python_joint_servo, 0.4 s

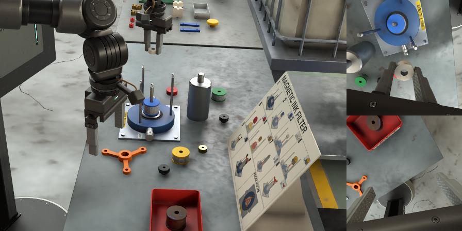R joints 132 24 -129 89 -72 38 148, 563 -266 283, 0 0 -100, 0 -100 0, 110. L joints 136 42 -122 126 -72 27 71, 424 301 240, 0 1 -100, -99 14 0, 32. Torso joints 661. Base. Camera 1039 -1116 947, -30 80 -53, 92 38 5
right.servo_j([2.308, 0.415, -2.256, 1.553, -1.250, 0.669, 2.583])
right.gripper.move(0.110)
left.servo_j([2.376, 0.741, -2.131, 2.206, -1.258, 0.473, 1.233])
left.gripper.move(0.032)
torso.move(0.661)
base.move(0.000, 0.000, 0.000)

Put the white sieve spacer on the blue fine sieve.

right.servo_j([2.308, 0.413, -2.255, 1.553, -1.251, 0.669, 2.586])
left.servo_j([2.282, 0.557, -2.080, 2.097, -1.186, 0.464, 1.335])
left.gripper.move(0.000)
